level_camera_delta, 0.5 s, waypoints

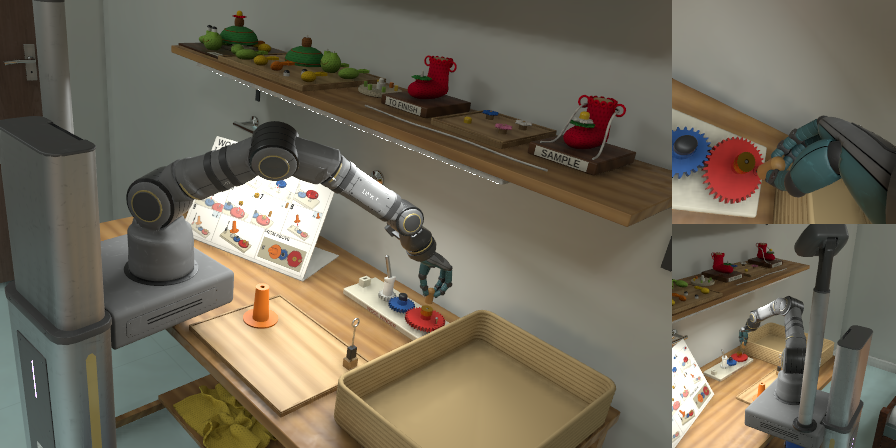R 285 692 1227, -3 100 -1, 96 3 28, 10, tips 13 28 104, 20 52 105, 5 50 104. Base. Camera 811, 4 41 91, 99 -10 0

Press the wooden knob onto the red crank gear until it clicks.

R526527495502487496490t501508498i499494499m500499500 B500500500
